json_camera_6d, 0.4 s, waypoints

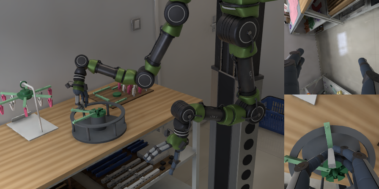R -322 61 1903, 8 88 47, 31 -46 83, 5, tips 0 -12 144, 12 10 146, -12 11 146. L 71 280 1399, -60 80 2, 67 49 56, 126, tips 0 75 145, 12 -74 147, -12 -74 147. Base. Camera 955, -5 -91 -41
{"right": {"position": [-0.322, 0.061, 1.903], "rotation": [-0.947, -0.081, 0.310, 0.311, -0.464, 0.829], "gripper": 0.005, "thumb": [0.000, -0.012, 0.144], "index": [0.012, 0.010, 0.146], "middle": [-0.012, 0.011, 0.146]}, "left": {"position": [0.071, 0.280, 1.399], "rotation": [-0.442, -0.345, 0.828, 0.669, 0.488, 0.560], "gripper": 0.126, "thumb": [0.000, 0.075, 0.145], "index": [0.012, -0.074, 0.147], "middle": [-0.012, -0.074, 0.147]}, "base": [0.000, 0.000, 0.000]}

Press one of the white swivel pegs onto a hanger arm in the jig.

{"right": {"position": [-0.321, 0.069, 1.906], "rotation": [-0.947, -0.078, 0.311, 0.310, -0.465, 0.829], "gripper": 0.000, "thumb": [0.000, 0.003, 0.137], "index": [0.012, -0.004, 0.140], "middle": [-0.012, -0.004, 0.140]}, "left": {"position": [0.071, 0.280, 1.399], "rotation": [-0.442, -0.345, 0.828, 0.669, 0.488, 0.560], "gripper": 0.126, "thumb": [0.000, 0.075, 0.145], "index": [0.012, -0.074, 0.147], "middle": [-0.012, -0.074, 0.147]}, "base": [0.000, 0.000, 0.000]}
